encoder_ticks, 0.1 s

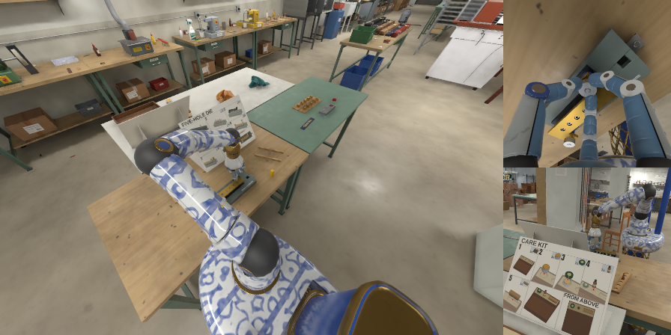R joints -14 58 -68 111 65 60 88, 420 -245 68, 1 0 -100, -99 -15 -1, 17, tips 0 -16 145, 17 1 145, -11 13 145. Torso joints 589. Base. Camera -7 94 760, 44 -48 -76, -74 -68 0
1885,2710,1278,3312,2786,2734,3044,17,0,-16,145,17,1,145,-11,13,145,589,0,0,2048

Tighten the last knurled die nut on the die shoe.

1884,2710,1279,3313,2786,2733,3044,2,0,2,135,-12,-1,129,7,-10,129,589,0,0,2048
